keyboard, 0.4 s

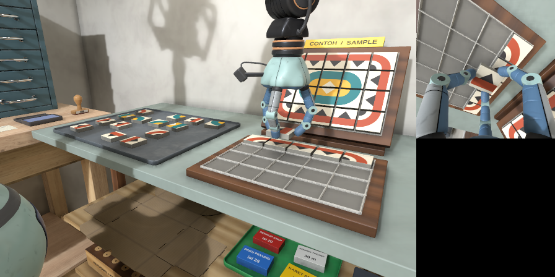R 154 158 532, 0 100 1, 59 -1 81, 48, tips 0 -28 145, 30 16 146, -30 16 146. Base. Camera 229, 0 31 95, 100 1 0

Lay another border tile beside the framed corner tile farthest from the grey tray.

> d61 f7 s64 x15 index 0 1 1
